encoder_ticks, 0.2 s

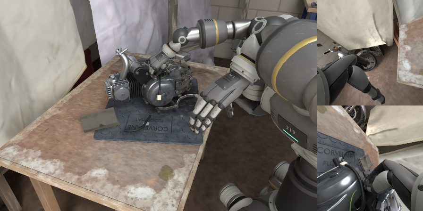R joints 108 135 -85 116 101 -42 -40, 369 -610 192, 6 -35 -93, 98 20 -1, 2, tips 12 29 104, 13 49 104, 6 37 56, -8 34 50, -18 34 45. L joints 155 16 -76 122 96 -103 107, 469 -50 392, 0 0 -100, -100 0 0, 81, tips 13 10 103, 18 -89 104, 3 -90 105, -11 -90 102, -24 -88 86. Torso joints 140. Camera 749 296 739, -32 -74 -59, -92 40 0
3272,3582,1078,3366,3197,1570,1588,2,12,29,104,13,49,104,6,37,56,-8,34,50,-18,34,45,3809,2226,1187,3433,3139,879,3260,81,13,10,103,18,-89,104,3,-90,105,-11,-90,102,-24,-88,86,140

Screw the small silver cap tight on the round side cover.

3223,3585,1099,3426,2980,1588,1948,0,14,42,100,15,40,101,6,37,55,-8,34,49,-18,34,44,3814,2225,1190,3432,3141,876,3261,81,13,10,103,18,-89,104,3,-90,105,-11,-90,102,-24,-88,86,138
